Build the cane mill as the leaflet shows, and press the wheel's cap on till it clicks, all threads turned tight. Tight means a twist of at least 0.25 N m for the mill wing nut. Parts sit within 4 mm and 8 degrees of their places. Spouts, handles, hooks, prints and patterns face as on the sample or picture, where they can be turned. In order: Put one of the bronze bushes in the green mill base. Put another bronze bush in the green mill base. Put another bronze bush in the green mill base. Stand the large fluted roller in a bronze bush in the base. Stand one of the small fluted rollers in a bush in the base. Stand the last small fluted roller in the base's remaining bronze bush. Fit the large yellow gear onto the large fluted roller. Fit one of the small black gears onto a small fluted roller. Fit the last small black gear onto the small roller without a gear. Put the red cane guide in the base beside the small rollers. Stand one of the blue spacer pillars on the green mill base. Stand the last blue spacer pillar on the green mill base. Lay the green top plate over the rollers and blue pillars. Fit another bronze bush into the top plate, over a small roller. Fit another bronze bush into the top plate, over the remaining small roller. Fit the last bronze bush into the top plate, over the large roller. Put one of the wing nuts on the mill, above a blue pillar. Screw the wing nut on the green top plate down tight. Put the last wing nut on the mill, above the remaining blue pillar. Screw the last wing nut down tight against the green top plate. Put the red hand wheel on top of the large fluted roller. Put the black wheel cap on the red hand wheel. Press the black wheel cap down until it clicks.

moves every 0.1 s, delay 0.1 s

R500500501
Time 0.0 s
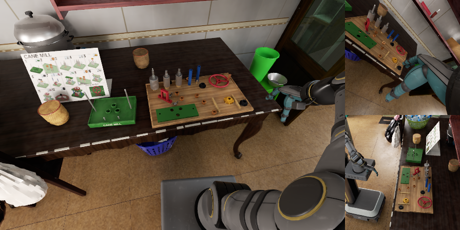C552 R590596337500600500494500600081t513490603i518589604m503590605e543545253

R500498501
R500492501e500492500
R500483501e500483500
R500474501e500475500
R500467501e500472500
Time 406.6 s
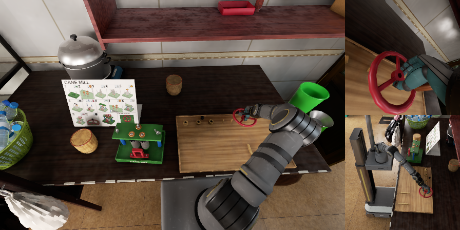C552 R612682386501600500531499595026t513519604i518560605m503556605e586587305

R433475499500499500500
R433476499500498500500
R433476499
R433476499
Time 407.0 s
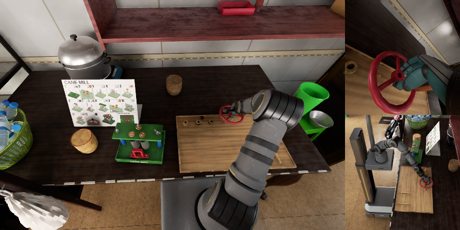C552 R590675386502600501530499596026t513519604i518560605m503556605e569573308

R433476498499498501500
R433476498
R433477497
R433478496500499500500
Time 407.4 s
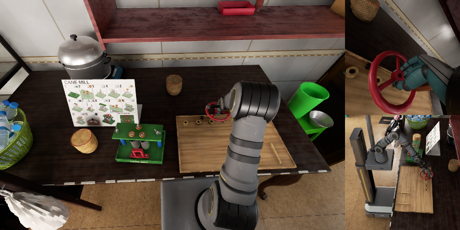C552 R568667385501600500528499596026t513519604i518560605m503556605e551565307

R432478495500498500500
R432479492
R432480490500498500500
R432481487500498500500t500513497i500490498
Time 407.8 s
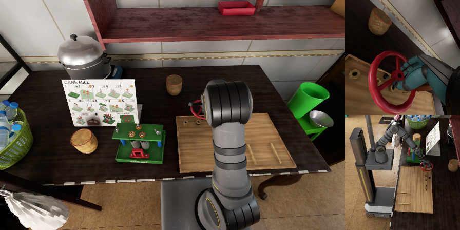C552 R543659383501600500526499596026t513519604i518560605m503556605e529560300

R432482486500498500500
R432483484500497500500
R433484482
R434485479500497500500e473499470
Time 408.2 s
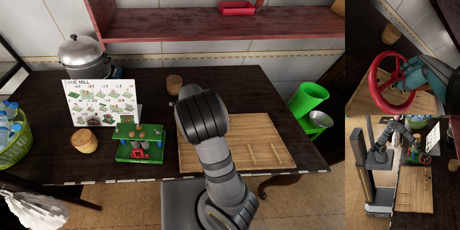C552 R521654378501600501524499597026t512519604i518560605m503556605e516559290

R434487476e477500470
R435488474500498500500e479501471
R435489473500498500500e480503472
R436489473500498500500e481504473
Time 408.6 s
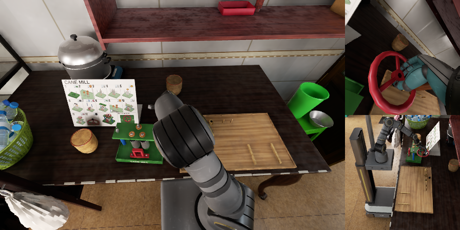C552 R499650370501600501522499598026t512519604i518560605m503556605e509559280

R436490472500497501500e483505475
R437490471e484507477
R439492470499498501500
R446496472499498500500
